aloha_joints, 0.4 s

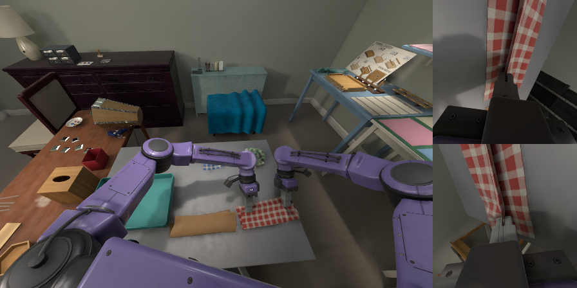R joints 99 24 42 81 -21 -106 -38, 418 -227 24, -61 -24 -76, 71 28 -65, 3. L joints 78 9 74 77 -30 -88 15, 355 -69 24, -61 -23 -76, -70 -29 65, 2. Torso joints 715. Base. Camera 127 18 669, 64 15 -75, 23 -97 0
[1.356, 0.164, 1.294, 1.348, -0.527, -1.533, 0.267, 0.02, 1.734, 0.418, 0.742, 1.414, -0.372, -1.845, -0.663, 0.04, 0.715, 0.000, 0.000, 0.000]

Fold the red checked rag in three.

[1.333, 0.155, 1.297, 1.310, -0.515, -1.551, 0.246, 0.00, 1.703, 0.388, 0.741, 1.354, -0.350, -1.868, -0.671, 0.06, 0.716, 0.000, 0.000, 0.000]
